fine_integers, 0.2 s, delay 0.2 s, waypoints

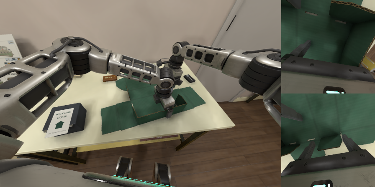R 565 -91 41, -5 9 -99, 90 44 0, 90. L 409 -68 15, 9 -14 -99, -90 -44 -2, 110. Base. Head 8 49. Camera 114 12 438, 65 9 -75, 14 -99 0
56546,-9101,4149,-16187,-25851,-841,9028,40870,-6850,1474,25948,-16227,2399,11000,0,0,0,1394,8519

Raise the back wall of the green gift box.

55130,-9804,5649,-16199,-25823,-858,9028,40900,-6834,-309,25795,-16162,2217,11000,6,5,0,1390,8515
